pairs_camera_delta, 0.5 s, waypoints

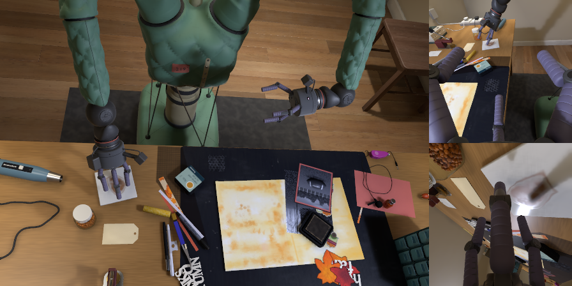R -287 134 1001, 4 88 47, -35 -43 83, 61. L 152 -103 1010, -98 18 -12, -20 -98 10, 102. Camera 1018, 17 -48 -86

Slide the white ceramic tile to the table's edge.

R: position x=-1 y=-1 z=+2 rotation rx=+0.0 ry=+0.1 rz=+0.0 | L: position x=+0 y=+0 z=+0 rotation rx=-0.1 ry=+0.0 rz=+0.0
